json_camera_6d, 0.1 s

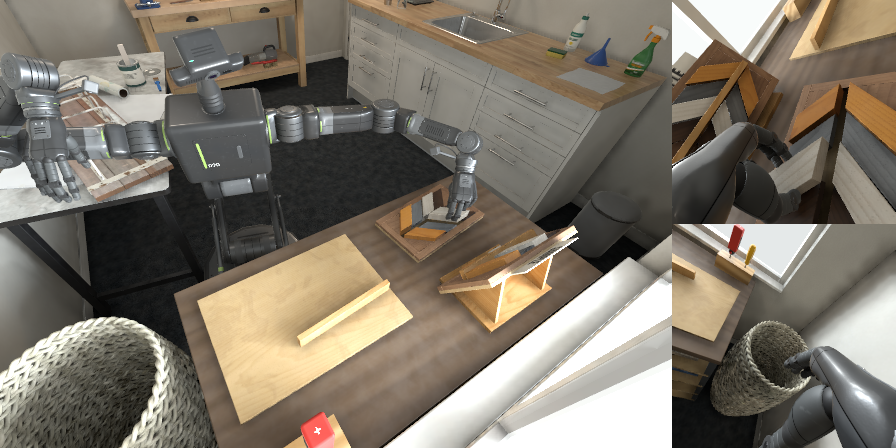R -589 -103 728, -3 68 73, 26 71 -65, 96, tips 15 -12 123, 21 106 124, 4 106 125, -13 107 122, -28 104 102. L 377 -42 1048, -3 68 73, 14 -72 68, 33, tips 14 -23 124, 24 -71 125, 6 -71 125, -10 -43 56, -22 -42 51. Base. Camera 794, 3 -68 -73
{"right": {"position": [-0.589, -0.103, 0.728], "rotation": [0.965, -0.173, 0.198, 0.261, 0.714, -0.650], "gripper": 0.096, "thumb": [0.015, -0.012, 0.123], "index": [0.021, 0.106, 0.124], "middle": [0.004, 0.106, 0.125], "ring": [-0.013, 0.107, 0.122], "little": [-0.028, 0.104, 0.102]}, "left": {"position": [0.377, -0.042, 1.048], "rotation": [-0.990, -0.117, 0.075, 0.137, -0.723, 0.677], "gripper": 0.033, "thumb": [0.014, -0.023, 0.124], "index": [0.024, -0.071, 0.125], "middle": [0.006, -0.071, 0.125], "ring": [-0.010, -0.043, 0.056], "little": [-0.022, -0.042, 0.051]}, "base": [0.000, 0.000, 0.000]}

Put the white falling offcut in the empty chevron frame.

{"right": {"position": [-0.589, -0.103, 0.728], "rotation": [0.965, -0.173, 0.198, 0.261, 0.714, -0.649], "gripper": 0.096, "thumb": [0.015, -0.012, 0.123], "index": [0.021, 0.106, 0.124], "middle": [0.004, 0.106, 0.125], "ring": [-0.013, 0.107, 0.122], "little": [-0.028, 0.104, 0.102]}, "left": {"position": [0.378, -0.040, 1.048], "rotation": [-0.991, -0.111, 0.075, 0.133, -0.751, 0.647], "gripper": 0.018, "thumb": [0.016, -0.039, 0.121], "index": [0.023, -0.061, 0.123], "middle": [0.005, -0.063, 0.123], "ring": [-0.010, -0.043, 0.056], "little": [-0.021, -0.041, 0.051]}, "base": [0.000, 0.000, 0.000]}
